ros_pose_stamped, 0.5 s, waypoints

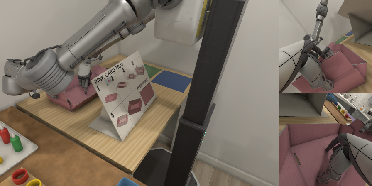R 542 87 18, 0 1 -100, -52 85 1, 52, tips 11 3 134, 16 97 136, 7 47 79, -11 44 70. L 528 275 100, 0 -53 -85, -2 85 -53, 52, tips 11 -4 133, 16 -98 136, 7 -47 81, -11 -43 72. Base. Camera -196 785 630, 40 -74 -54, -86 -51 7
right_pose: {position: {x: 0.5417, y: 0.0870, z: 0.0178}, orientation: {x: -0.272, y: 0.962, z: 0.004, w: 0.001}}
right_gripper: {position: 0.0524}
right_thumb: {thumb_x: 0.0109, thumb_y: 0.0034, thumb_z: 0.1338}
right_index: {index_x: 0.0162, index_y: 0.0969, index_z: 0.1356}
right_middle: {middle_x: 0.0069, middle_y: 0.0471, middle_z: 0.0791}
right_ring: {ring_x: -0.0109, ring_y: 0.0438, ring_z: 0.0699}
left_pose: {position: {x: 0.5281, y: 0.2752, z: 0.0997}, orientation: {x: 0.008, y: -0.962, z: 0.274, w: 0.001}}
left_gripper: {position: 0.0518}
left_thumb: {thumb_x: 0.0111, thumb_y: -0.0045, thumb_z: 0.1330}
left_index: {index_x: 0.0162, index_y: -0.0980, index_z: 0.1358}
left_middle: {middle_x: 0.0066, middle_y: -0.0470, middle_z: 0.0807}
left_ring: {ring_x: -0.0107, ring_y: -0.0433, ring_z: 0.0716}
base: {forward: 0.0000, left: 0.0000, turn_left: 0.000}

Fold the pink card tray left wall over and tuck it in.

right_pose: {position: {x: 0.5411, y: 0.0862, z: 0.0129}, orientation: {x: -0.272, y: 0.962, z: -0.002, w: 0.002}}
right_gripper: {position: 0.0542}
right_thumb: {thumb_x: 0.0103, thumb_y: 0.0026, thumb_z: 0.1335}
right_index: {index_x: 0.0163, index_y: 0.0990, index_z: 0.1357}
right_middle: {middle_x: 0.0069, middle_y: 0.0472, middle_z: 0.0792}
right_ring: {ring_x: -0.0109, ring_y: 0.0438, ring_z: 0.0695}
left_pose: {position: {x: 0.5288, y: 0.2503, z: 0.0808}, orientation: {x: 0.007, y: -0.988, z: 0.156, w: 0.001}}
left_gripper: {position: 0.0558}
left_thumb: {thumb_x: 0.0107, thumb_y: -0.0023, thumb_z: 0.1336}
left_index: {index_x: 0.0162, index_y: -0.1011, index_z: 0.1353}
left_middle: {middle_x: 0.0066, middle_y: -0.0468, middle_z: 0.0808}
left_ring: {ring_x: -0.0107, ring_y: -0.0433, ring_z: 0.0721}
base: {forward: -0.0003, left: -0.0002, turn_left: 0.000}
